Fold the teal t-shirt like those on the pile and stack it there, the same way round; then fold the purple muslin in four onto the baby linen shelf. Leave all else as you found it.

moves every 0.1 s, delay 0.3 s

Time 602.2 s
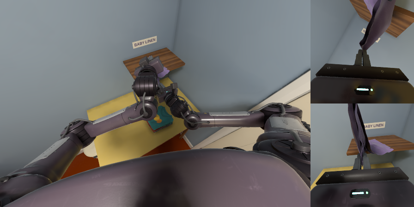C556 R502608356453512588588499547005e608582285 L495572359503518598413549494002e428599276

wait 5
Le496495504
Le486481512
L499498498e479471516
Le479469514
Le481471511
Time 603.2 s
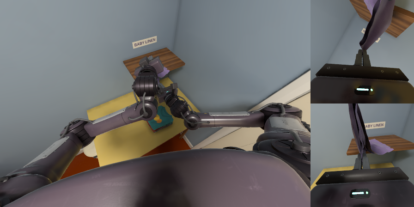C556 R502608355453512588588500547002e608582285 L495572359503518598413549494002e425595279

Le483475507
Le485479504
Le486483501
Le488487500
Le489490499
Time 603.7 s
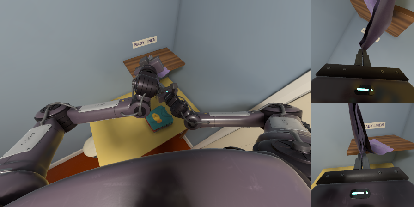C556 R502608355453512588588500547002e608582285 L495572359503517598413549494002e415577285

Le490492498
Le491494498
Le492494498
Le493495498
hold
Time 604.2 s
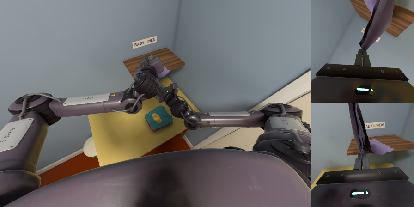C556 R502608355453512588588500547002e608582285 L495572359503517598413549494002e408568285

Le495496499
hold
R500498499 Le497497499
R501496500501500497500 L498498498500499498500
R503494501503499495500 L498494498500499496500
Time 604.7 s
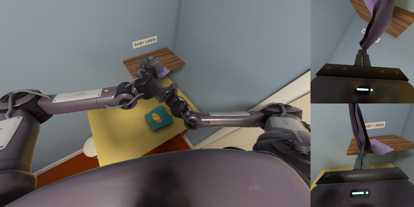C556 R502608355453512588588500547002e608582285 L495572359503517598413549494002e406564285

R503493501503499494500 L498495497499499495500
R503492501504499493500 L498494497500499495500
R504491501504498493500 L498493497500499495500
R504491502504498493500 L498492497500499495500
R504490502504498492500 L498493496500499495500
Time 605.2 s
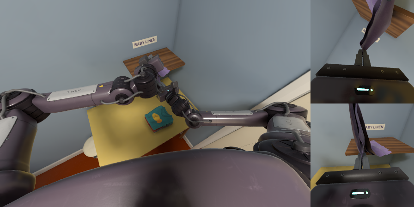C556 R504606357453513588587491548002e610579285 L495570359503518598416554493002e405565284

R505489502504498491500 L498492496500499494500
R505487503505498491500 L498491497500499494500
R505486503505498491500 L499491497500499493500
R505486502505498491500 L498491496499499493500
R505485502505498490500 L498491496499499493500
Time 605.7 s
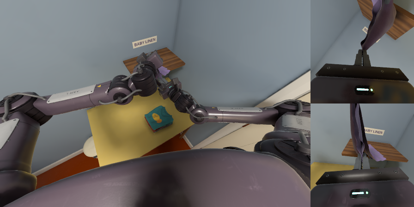C556 R507601359452513587583474550002e614574283 L494566358503518598422562491002e405568283

R506484503505498489500 L498491496500498493500
R506482503505498489500 L498490496500498493500
R507482503506497489500 L498489496500498492500
R507481503506497489500 L498490496500498491500
R508478503506497488500 L498489496500498491500
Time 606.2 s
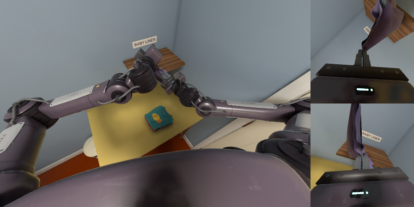C556 R510592361451514586574454549002e618566280 L494561357503519598432572488002e407573283

R508477504506497487500 L497489496499498490500
R508475504506497487500 L497489495499498490500
R508473503506497487500 L498489495500498490500
R509472503506497487500 L498488495500498490500
R508472504507497487500 L498488495499498490500
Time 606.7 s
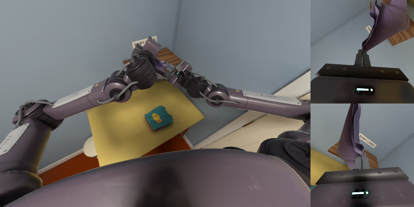C556 R515583364450515585560435547002e622560276 L493556356503519598444582485002e409576283

R507473504507496487500 L499490495499498490500
R507474503506497487500 L499490496500498490500
R505476502506497488500 L499490496500498491500
R503477501506497488500 L499491496499498491500
R502479500505497489500 L499493496499498492500
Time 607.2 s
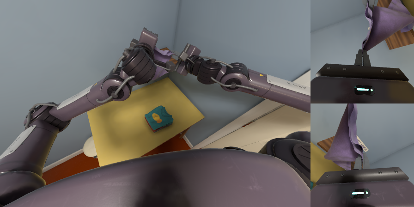C556 R520566367448517584537416540002e624553272 L493550354503520598463591482002e413580283

R501481499505498491500 L499493496500498493500
R501482499505498492500 L499493496501498494500
R500483499505498492500 L500493496500498494500
R500485499504498492500 L500493496500499494500
R500486500504498493500e497495505 L500494496500499494500
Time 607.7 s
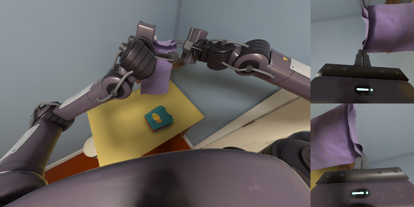C556 R522556368448519583518407533002e624551272 L493546353503521598477595480002e415580284

R500486499504498493500 L500495496500498495500
R499487498504498494500 L499495496500498495500
R499489499503498494500 L499496496500499495500
R499489499503498494500 L500496496500499495500
R499490499503499495500 L500496497500499496500
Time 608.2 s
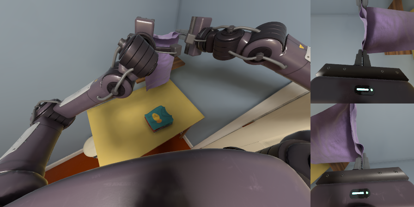C556 R523547368447520583502403525002e624549273 L493543351502521598489597480002e416577286

R500492499503499495500 L499497497500499496500
R500492498503499495500 L499497497500499496500
R499493498503499496500 L500497497500499497500
R498496498
L499499498
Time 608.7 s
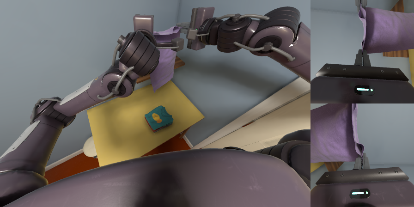C556 R523543369447521582492402519002e623548275 L493541350502521598498598479002e417577287

hold
hold
hold
hold
L498500498
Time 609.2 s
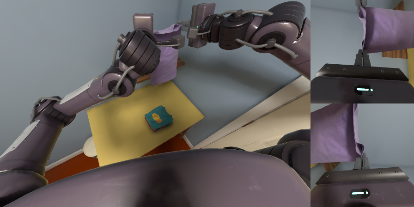C556 R523541369447520582489402517002e623548275 L494541350501521598500598479002e417576287

hold
hold
hold
hold
hold
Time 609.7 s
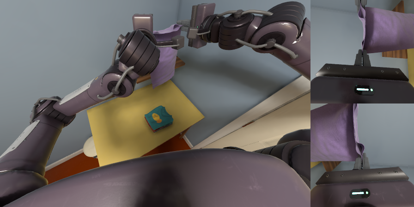C556 R523542369447520582489402517002e623548275 L493541350501521598499598479002e417576287

hold
hold
hold
hold
hold
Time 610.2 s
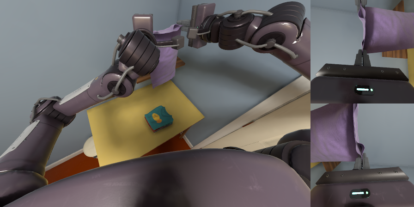C556 R523542369447521582489402517002e623548275 L493541350501521598499598479002e417576287

hold
hold
hold
hold
hold
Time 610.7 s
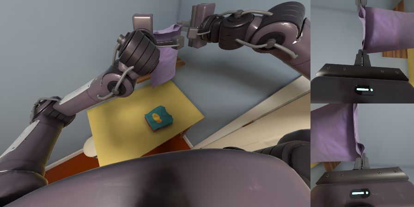C556 R523542369447521582489402517002e623548275 L493541350501521598499598479002e417576287

hold
hold
hold
hold
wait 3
R499503499500499500500 L499503500
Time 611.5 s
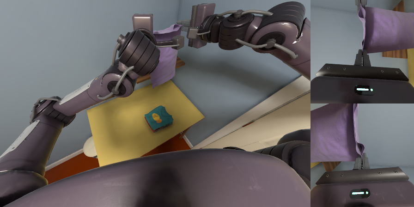C556 R523542369447521582489402517002e623548275 L493541350501521598499598479002e417576287

R498508501 L499507501
R498511502499499499500 L499509502499500500500
R498511503 L498510503
R497512503499499499500 L498511504499500500500
R497512504 L498511504
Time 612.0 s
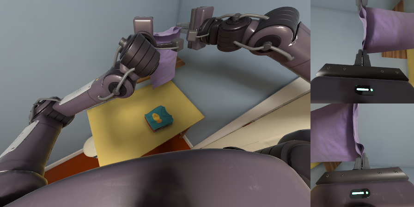C556 R523545370446521581488402518002e623548275 L493544351501521598499598479002e416577286

R497513504500499499500 L498511504499500499500
R497514505499499499500 L498511505
R497514506499499499500 L497512506499499500500
R496514507499498499500 L496513507
R495514507 L497513508499500500500
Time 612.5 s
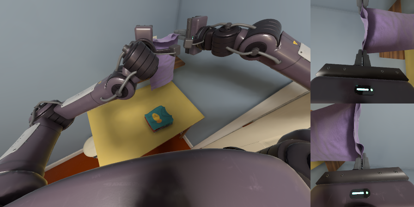C556 R522552372445523580487403519002e623549276 L493550354501523597500597477002e415579285

R495514508499499499500 L496513508498500500500
R495515508499498499500 L496513508
R496515509499498499500 L496513509499500500500
R495514510499499499500 L495513510499500500500
R495513511499499499500 L495512510498500500500
